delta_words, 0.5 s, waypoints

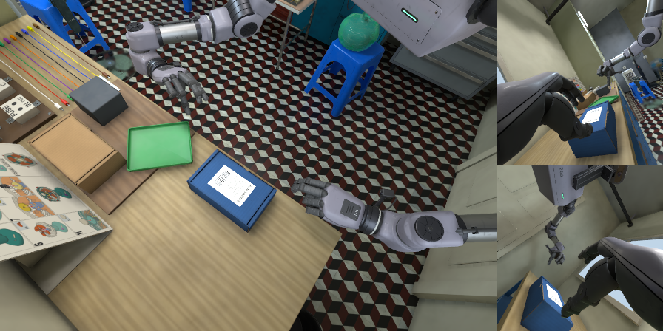R -122 534 454, 50 50 -71, 49 -83 -25, 94, tips 14 -8 124, 26 102 126, 5 101 126, -11 40 66, -27 38 59. L 170 551 205, -61 70 38, 68 70 -20, 45, tips 15 -17 124, 23 -77 125, 5 -77 125, -11 -40 66, -27 -38 60. Base. Camera 1506, 5 89 45, 100 -6 0

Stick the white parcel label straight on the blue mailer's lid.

R left 1 up 6 away 21 tipaway 0 close 1t500500500i500500500m500500500r500500500l500500500 L away 1 tipaway 0 close 1t500500500i500500500m500501500r500500500l500500500 B500500500
